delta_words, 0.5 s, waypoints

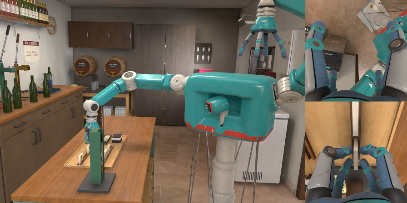R -340 530 1363, 0 100 1, -66 0 75, 24, tips 0 -18 123, 18 0 123, 0 19 123, -18 0 123. L 393 4 909, 0 100 0, -82 0 58, 126, tips 0 73 123, 73 0 123, 0 -73 123, -73 0 123. Base. Camera 574, 0 20 98, 100 -2 0

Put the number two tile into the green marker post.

R down 8 tipleft 1 close 24t500508500i490500499m500489499r510500499 L right 1 B500500500
